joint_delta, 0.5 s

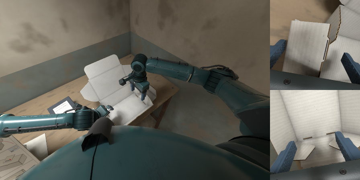R joints 58 32 -73 96 64 -91 -56, 455 -127 99, 0 2 -100, 91 42 0, 77. L joints 66 36 -108 120 28 -68 129, 387 81 56, 44 -15 -88, 39 -86 34, 110. Torso joints 468. Base. Camera 103 -19 590, 61 -16 -78, -25 -97 0

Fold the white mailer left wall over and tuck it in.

R507542539455559515408533 L500500500499500501500500 B500500500
